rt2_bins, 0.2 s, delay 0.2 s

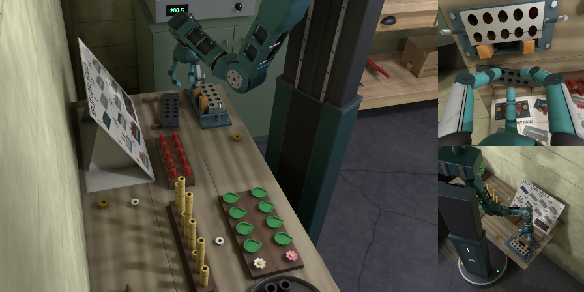R 37 -406 935, 4 1 -100, 89 44 4, 40, tips 0 -29 153, 24 14 152, -24 14 152. Base. Camera 910 544 1741, -57 -51 -64, -70 71 6

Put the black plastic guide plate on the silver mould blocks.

0 137 124 113 132 128 120 93 128 120 128 135 132 128 121 132 128 128 128 128
